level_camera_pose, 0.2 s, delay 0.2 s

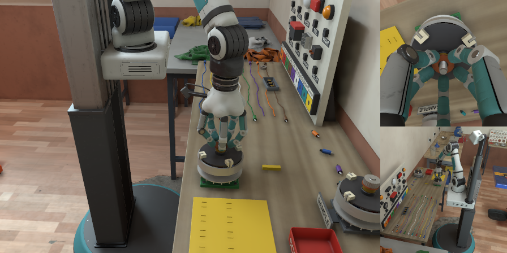R 79 449 689, -1 100 1, 97 1 26, 31, tips 0 -23 147, 22 -7 146, 14 19 147, -14 19 146, -22 -7 146. Base. Camera 565, 0 51 86, 100 0 0
R520612422499600501597501526031t500500500i500500500m500500500r500500500l500500500 B500500500

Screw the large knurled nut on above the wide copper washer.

R523600432499600501596501527043t500494500i506498500m504505500r497505500l494498500
